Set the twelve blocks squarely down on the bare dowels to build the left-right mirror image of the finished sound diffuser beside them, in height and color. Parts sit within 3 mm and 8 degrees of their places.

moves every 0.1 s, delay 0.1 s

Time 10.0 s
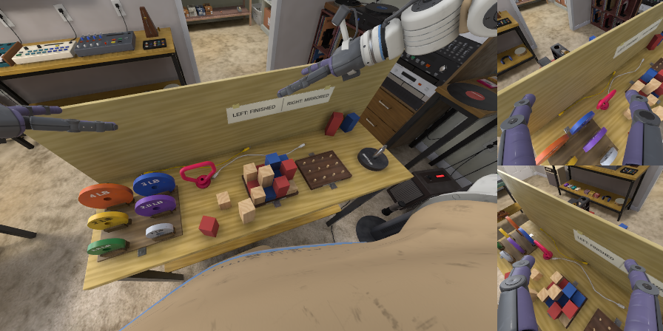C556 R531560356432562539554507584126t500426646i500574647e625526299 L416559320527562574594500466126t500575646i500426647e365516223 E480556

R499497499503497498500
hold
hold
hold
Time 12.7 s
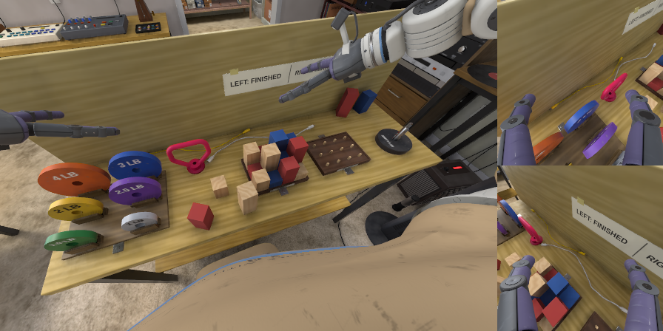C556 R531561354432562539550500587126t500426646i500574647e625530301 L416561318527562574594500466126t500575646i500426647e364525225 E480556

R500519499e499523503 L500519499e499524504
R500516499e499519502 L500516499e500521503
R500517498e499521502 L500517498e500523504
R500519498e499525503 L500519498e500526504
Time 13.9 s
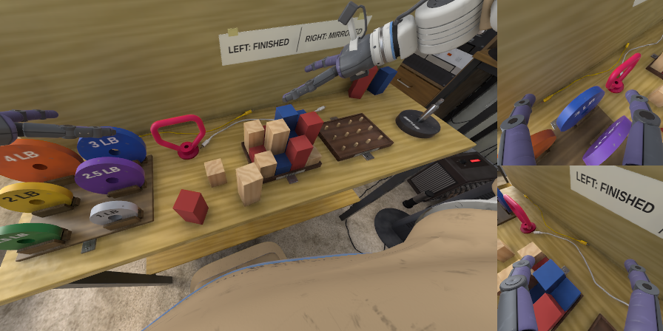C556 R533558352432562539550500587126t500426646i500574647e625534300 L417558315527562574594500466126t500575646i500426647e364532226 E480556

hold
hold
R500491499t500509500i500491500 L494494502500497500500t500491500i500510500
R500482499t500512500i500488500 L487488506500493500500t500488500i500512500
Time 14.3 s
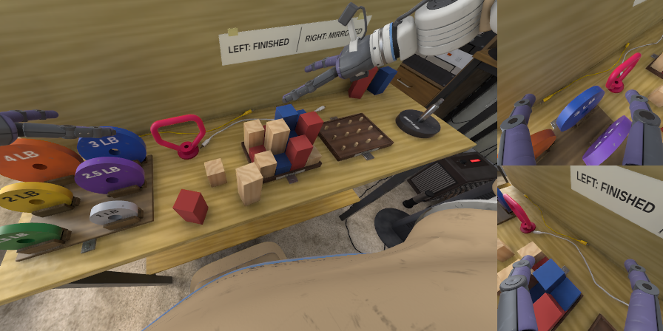C556 R533558351432562539550500587126t500426646i500573647e625534300 L417558315527562574594500466126t500574646i500426647e364532226 E480556

R500474499t500511500i500489500 L480482507500489500500t500489500i500511500
R500469499t500508499i500490499 L477478506500486500500t500492500i500511500e504479504
R499473499t500506500i500489500 L477475502500484500500t500493500i500511500e504472500
R500480499t500505500i500489500 L480475497500484501500i500511500e505471499
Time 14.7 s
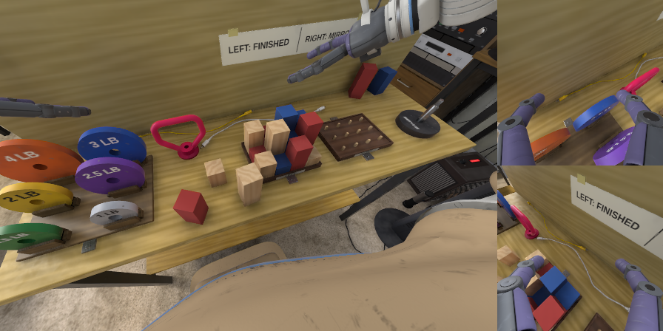C556 R533548352432561540550500587102t500440646i500558647e622532303 L408551319514562577599499483102t500560646i500442647e365527228 E480556

R500490499t500506500i500488500 L487481494500488501500t500494500i500511500e505478499
R500496498t500507500i500489500 L493487494501492500500t500494500i500511500e504486499
Rt500508500i500489500 L497493495500495500500t500493500i500511500
R500499499t500508500i500495500 L499496497t500492500i500504500
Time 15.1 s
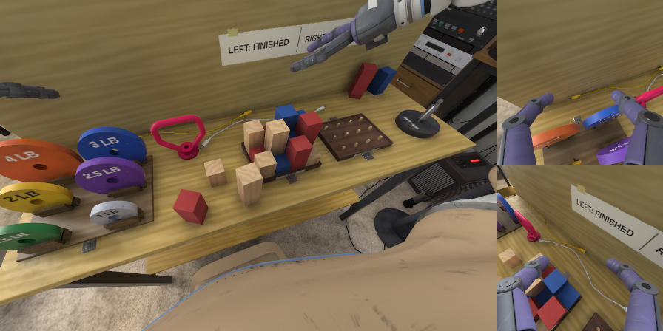C556 R533544352432562539550500587080t500448646i500545647e620529305 L402543317501561579600500499081t500552646i500455647e367517226 E480556

Rt500508500i500495500 Lt500492500i500505500
R500499499t500508500 Lt500492500
Rt500498500i500499500 Lt500497500i500501500
Rt500505499i500487498 Lt500497499i500512498
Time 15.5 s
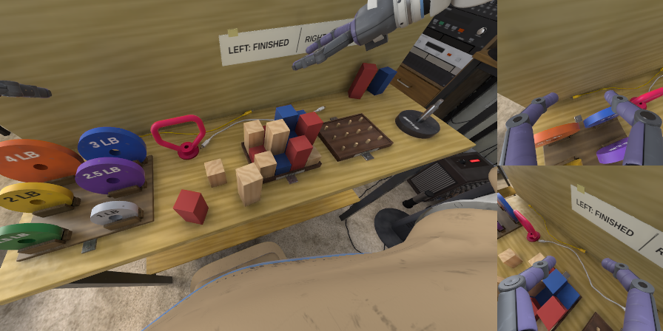C556 R533544352432562539550500587065t500458646i500539647e620529305 L402543317500562579600500500066t500543646i500461647e367516227 E480556

Rt500504500i500499500 L501500499t500496500i500501500
Rt500510499i500489498 Lt500491499i500512498
Rt500502500i500505500 L501499499t500498500i500496500
Ri500505500 Li500496500
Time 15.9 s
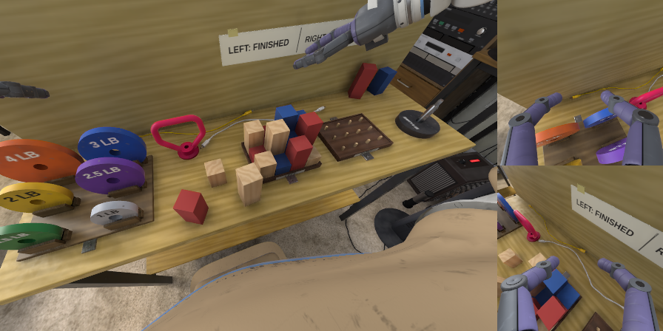C556 R533544352432562539550500587052t500463646i500532646e620529305 L402544317500562579600500500052t500537646i500468646e367516227 E480556

Ri500507501
hold
B499502499
B498506498
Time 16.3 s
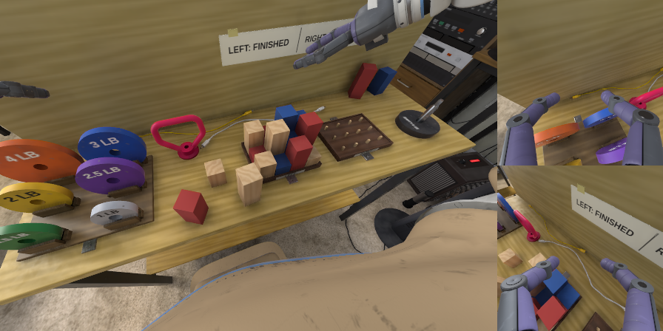C556 R533544352432562539550500587060t500462646i500538646e620529305 L402543317500562579600500500059t500539646i500463646e367516227 E480556

B495513495
B492520492
R498497497500500500500 B490528490
B488534488
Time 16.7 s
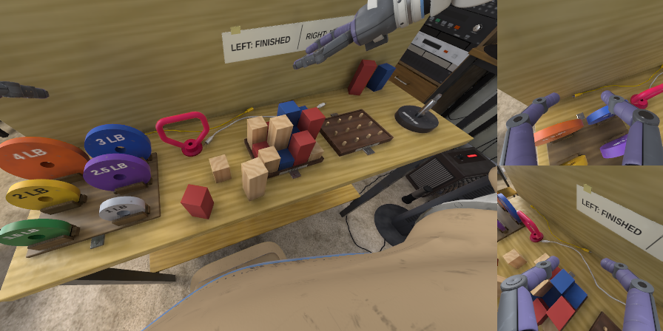C556 R532544351432562539550500587060t500462646i500538647e621529306 L402543316500562579600500500060t500539646i500462646e368516227 E480556

R499499499 B485540486
B484544484
B482549482
B480553480
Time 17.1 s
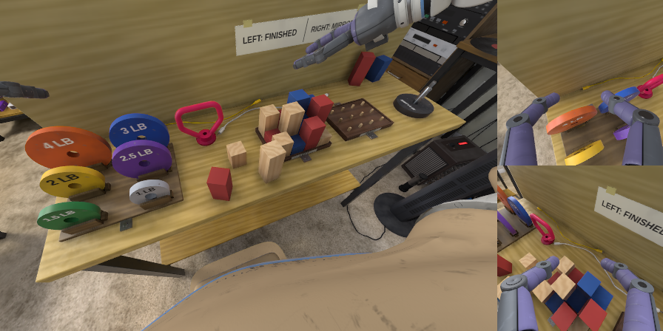C556 R532544351432562539550500587060t500462646i500538647e620529305 L402543317500562579600500500060t500539646i500462646e367516227 E480556

B480557479
B479559478
B478562477
B477562478
